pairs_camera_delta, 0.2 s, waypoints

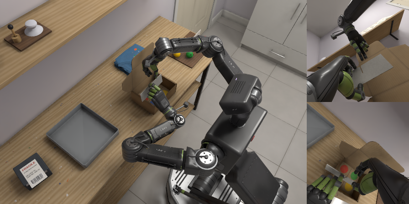R -5 -138 1294, 19 66 72, -76 -36 54, 24, tips 15 27 124, 23 66 126, 6 66 125, -10 40 66, -22 39 59. L -21 -65 1331, -70 -45 55, 17 65 74, 32, tips 15 -15 109, 16 -79 109, 6 -45 64, -10 -42 57, -22 -42 52. Base. Camera 2015, 3 -57 -82

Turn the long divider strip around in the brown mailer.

R: position x=+3 y=+9 z=+9 rotation rx=+0.7 ry=-1.0 rz=+0.8 grip=+1 thumb thumb_x=+0 thumb_y=+0 thumb_z=+0 index index_x=+0 index_y=+0 index_z=+0 middle middle_x=+0 middle_y=+0 middle_z=+0 ring ring_x=+0 ring_y=+0 ring_z=+0 little little_x=+0 little_y=+0 little_z=+0 | L: position x=+0 y=+0 z=+0 grip=-15 thumb thumb_x=+0 thumb_y=-4 thumb_z=-1 index index_x=+0 index_y=+4 index_z=-1 middle middle_x=+0 middle_y=+0 middle_z=+0 ring ring_x=+0 ring_y=+0 ring_z=+0 little little_x=+1 little_y=+1 little_z=+0 | base forward=+0 left=+0 turn_left=+0.0
